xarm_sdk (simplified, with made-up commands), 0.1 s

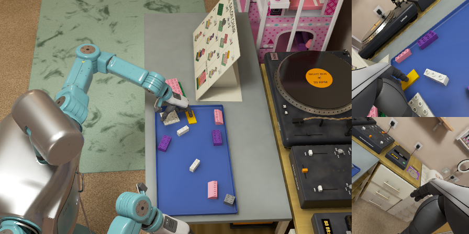R 532 -131 250, 0 0 -100, 100 0 0, 96, tips 15 -12 123, 21 106 124, 4 106 125. L 430 486 26, -8 -4 -100, -90 -42 9, 72, tips 15 12 123, 15 -106 124, 6 -44 74. Base. Camera 614 -685 1500, -10 62 -78, 98 18 2
right.set_servo_cartesian([532.5, -131.0, 249.6, 180.0, 0.0, 90.0])
right.set_gripper_position(850)
right.move_thumb(15.0, -12.0, 123.1)
right.move_index(21.2, 105.6, 124.3)
right.move_middle(4.0, 106.3, 125.3)
left.set_servo_cartesian([430.3, 485.7, 26.2, 175.0, -0.1, -65.0])
left.set_gripper_position(637)
left.move_thumb(15.5, 12.3, 123.0)
left.move_index(15.2, -105.8, 123.5)
left.move_middle(6.3, -43.7, 74.2)
base.move(0.0, 0.0, 0.0)

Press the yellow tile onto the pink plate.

right.set_servo_cartesian([532.6, -130.9, 249.4, 180.0, 0.0, 90.0])
left.set_servo_cartesian([440.9, 490.1, 26.3, 174.9, -0.1, -65.0])
left.move_thumb(15.4, 12.4, 123.3)
left.move_index(15.1, -106.1, 124.1)
left.move_middle(6.3, -43.7, 73.6)
base.move(0.1, -0.1, 0.0)
